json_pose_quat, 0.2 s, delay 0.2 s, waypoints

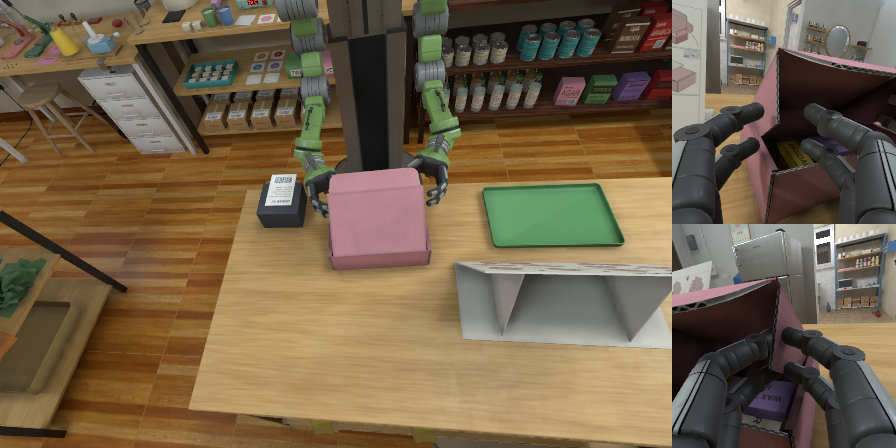R 646 -150 115, 96 27 5, 28 -95 -11, 0, tips 18 -10 147, 18 5 146, -18 6 146, -18 -9 147. L 623 73 110, 89 -45 4, -45 -89 12, 35, tips 19 25 147, 18 -26 146, -18 -31 146, -18 25 147. Base. Camera 1170 -58 829, -55 -10 -83, 3 99 -14
{"right": {"position": [0.646, -0.150, 0.115], "rotation": [0.142, -0.687, -0.056, -0.711], "gripper": 0.000, "thumb": [0.018, -0.010, 0.147], "index": [0.018, 0.005, 0.146], "middle": [-0.018, 0.006, 0.146], "ring": [-0.018, -0.009, 0.147]}, "left": {"position": [0.623, 0.073, 0.110], "rotation": [0.206, 0.681, -0.119, 0.693], "gripper": 0.035, "thumb": [0.019, 0.025, 0.147], "index": [0.018, -0.026, 0.146], "middle": [-0.018, -0.031, 0.146], "ring": [-0.018, 0.025, 0.147]}, "base": [0.000, 0.000, 0.000]}

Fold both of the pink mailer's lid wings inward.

{"right": {"position": [0.646, -0.150, 0.114], "rotation": [0.144, -0.686, -0.056, -0.711], "gripper": 0.001, "thumb": [0.018, 0.001, 0.143], "index": [0.018, -0.001, 0.144], "middle": [-0.018, -0.004, 0.142], "ring": [-0.018, 0.005, 0.140]}, "left": {"position": [0.626, 0.121, 0.133], "rotation": [0.193, 0.779, -0.267, 0.533], "gripper": 0.034, "index": [0.018, -0.025, 0.146], "middle": [-0.018, -0.024, 0.147]}}
